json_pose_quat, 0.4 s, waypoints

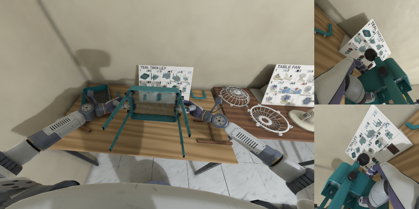R 526 -79 219, 1 100 0, 93 -1 -36, 53, tips 15 13 124, 23 81 125, 5 81 125, -10 43 56, -22 42 51. L 527 195 218, 0 -100 1, -93 0 36, 53, tips 15 -12 125, 23 -79 125, 6 -80 125, -10 -43 56, -22 -41 51. Base. Head 5 49. Camera 129 7 680, 65 5 -76, 8 -100 0
{"right": {"position": [0.526, -0.079, 0.219], "rotation": [0.581, -0.585, -0.398, -0.402], "gripper": 0.053, "thumb": [0.015, 0.013, 0.124], "index": [0.023, 0.081, 0.125], "middle": [0.005, 0.081, 0.125], "ring": [-0.010, 0.043, 0.056], "little": [-0.022, 0.042, 0.051]}, "left": {"position": [0.527, 0.195, 0.218], "rotation": [0.585, 0.583, -0.397, 0.400], "gripper": 0.053, "thumb": [0.015, -0.012, 0.125], "index": [0.023, -0.079, 0.125], "middle": [0.006, -0.080, 0.125], "ring": [-0.010, -0.043, 0.056], "little": [-0.022, -0.041, 0.051]}, "base": [0.000, 0.000, 0.000], "head": [0.082, 0.859]}

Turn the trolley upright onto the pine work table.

{"right": {"position": [0.525, -0.074, 0.200], "rotation": [0.635, -0.639, -0.307, -0.308], "gripper": 0.038, "thumb": [0.020, 0.035, 0.121], "index": [0.023, 0.071, 0.125], "middle": [0.005, 0.070, 0.122], "little": [-0.021, 0.041, 0.051]}, "left": {"position": [0.525, 0.201, 0.198], "rotation": [0.639, 0.632, -0.311, 0.308], "gripper": 0.038, "thumb": [0.021, -0.033, 0.122], "index": [0.023, -0.070, 0.124], "middle": [0.006, -0.070, 0.123]}, "head": [0.083, 0.859]}
